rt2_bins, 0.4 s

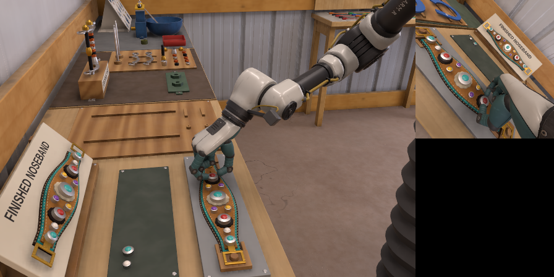R 368 -422 20, 3 0 -100, 100 -9 3, 12, tips 17 27 107, 18 63 108, 7 45 63, -10 43 56, -21 41 51. Base. Camera 749 207 498, -45 -77 -46, -86 51 0

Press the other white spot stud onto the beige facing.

0 128 128 128 128 128 128 206 128 127 127 127 132 128 128 126 134 128 126 131 128 126 132 128 128 128
